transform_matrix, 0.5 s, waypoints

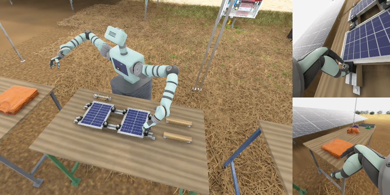R 517 -471 191, 49 50 -71, 71 -70 -1, 35, tips 13 7 105, 13 71 105, 5 36 62. L 380 574 82, 5 -2 -100, -93 35 -5, 12, tips 12 -22 105, 13 -57 105, 5 -37 62. Base. Camera 821 941 966, -54 -47 -70, -67 74 3
right matrix: 0.503 0.714 0.487 0.517 0.508 -0.700 0.502 -0.471 0.700 -0.005 -0.714 0.191; gripper: 0.035; thumb: 0.013 0.007 0.105; index: 0.013 0.071 0.105; middle: 0.005 0.036 0.062
left matrix: -0.355 -0.934 0.051 0.380 -0.935 0.354 -0.016 0.574 -0.003 -0.054 -0.999 0.082; gripper: 0.012; thumb: 0.012 -0.022 0.105; index: 0.013 -0.057 0.105; middle: 0.005 -0.037 0.062
base: 0.000 0.000 0.000

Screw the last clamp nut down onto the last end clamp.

right matrix: 0.502 0.714 0.488 0.517 0.508 -0.700 0.502 -0.471 0.700 -0.004 -0.714 0.191; index: 0.013 0.072 0.105; middle: 0.005 0.037 0.062
left matrix: -0.291 -0.955 0.050 0.380 -0.957 0.290 -0.014 0.573 -0.001 -0.052 -0.999 0.080; gripper: 0.003; thumb: 0.013 -0.029 0.105; index: 0.013 -0.051 0.105
